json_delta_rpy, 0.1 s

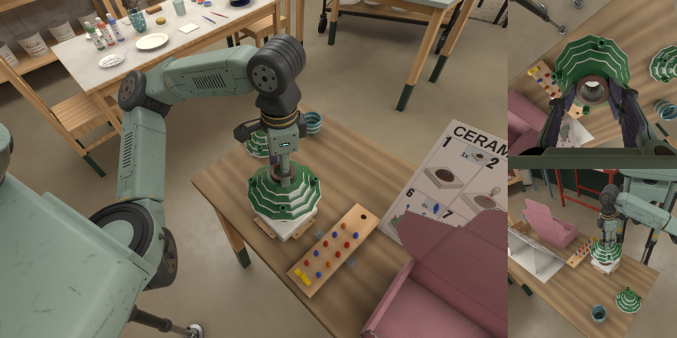R 531 -144 195, 0 0 -100, 78 63 0, 55. Base. Camera 217 -320 650, 49 40 -78, 51 -85 -11

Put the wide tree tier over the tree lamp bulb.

{"arm": {"grip": 0.39}}
